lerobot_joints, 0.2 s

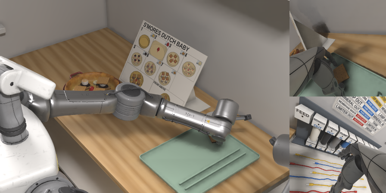R joints 63 71 -38 82 -116 80 -144, 713 -410 237, 0 0 -100, 97 -26 0, 104, tips 9 -10 133, 25 112 135, 7 113 135, -11 113 131. L joints 78 13 -82 40 55 -92 118, 818 137 13, 0 1 -100, -30 -95 0, 36, tips 13 -15 126, 16 -87 128, 7 -47 81, -11 -44 71. Torso joints 694. Base. Camera -81 -942 1163, 39 72 -57, 87 -48 -1
{"right_j1.pos": 63.2, "right_j2.pos": 71.3, "right_j3.pos": -38.5, "right_j4.pos": 81.9, "right_j5.pos": -115.7, "right_j6.pos": 79.6, "right_j7.pos": -144.2, "right_grip.pos": 100, "right_thumb_x.pos": 8.8, "right_thumb_y.pos": -10.0, "right_thumb_z.pos": 133.1, "right_index_x.pos": 24.9, "right_index_y.pos": 112.2, "right_index_z.pos": 134.9, "right_middle_x.pos": 6.5, "right_middle_y.pos": 112.7, "right_middle_z.pos": 135.3, "right_ring_x.pos": -11.4, "right_ring_y.pos": 113.1, "right_ring_z.pos": 131.3, "left_j1.pos": 78.3, "left_j2.pos": 12.6, "left_j3.pos": -81.7, "left_j4.pos": 40.0, "left_j5.pos": 54.6, "left_j6.pos": -92.1, "left_j7.pos": 118.3, "left_grip.pos": 35, "left_thumb_x.pos": 13.4, "left_thumb_y.pos": -14.7, "left_thumb_z.pos": 126.3, "left_index_x.pos": 15.7, "left_index_y.pos": -86.9, "left_index_z.pos": 127.9, "left_middle_x.pos": 6.9, "left_middle_y.pos": -46.9, "left_middle_z.pos": 80.5, "left_ring_x.pos": -10.7, "left_ring_y.pos": -43.8, "left_ring_z.pos": 71.3, "t1.pos": 693.6, "forward.pos": 0.0, "left.pos": 0.0, "turn_left.pos": 0.0}

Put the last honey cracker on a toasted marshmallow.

{"right_j1.pos": 63.3, "right_j2.pos": 71.1, "right_j3.pos": -38.5, "right_j4.pos": 81.7, "right_j5.pos": -115.7, "right_j6.pos": 79.6, "right_j7.pos": -144.3, "right_grip.pos": 100, "right_thumb_x.pos": 8.8, "right_thumb_y.pos": -9.9, "right_thumb_z.pos": 133.1, "right_index_x.pos": 24.9, "right_index_y.pos": 112.2, "right_index_z.pos": 134.9, "right_middle_x.pos": 6.5, "right_middle_y.pos": 112.7, "right_middle_z.pos": 135.4, "right_ring_x.pos": -11.4, "right_ring_y.pos": 113.1, "right_ring_z.pos": 131.4, "left_j1.pos": 78.1, "left_j2.pos": 12.0, "left_j3.pos": -81.9, "left_j4.pos": 38.9, "left_j5.pos": 54.7, "left_j6.pos": -91.4, "left_j7.pos": 118.0, "left_grip.pos": 35, "left_thumb_x.pos": 13.6, "left_thumb_y.pos": -14.8, "left_thumb_z.pos": 126.4, "left_index_x.pos": 15.9, "left_index_y.pos": -87.2, "left_index_z.pos": 128.2, "left_middle_x.pos": 6.9, "left_middle_y.pos": -46.9, "left_middle_z.pos": 79.7, "left_ring_x.pos": -10.7, "left_ring_y.pos": -43.9, "left_ring_z.pos": 70.7, "t1.pos": 693.4, "forward.pos": 0.0, "left.pos": 0.0, "turn_left.pos": 0.0}
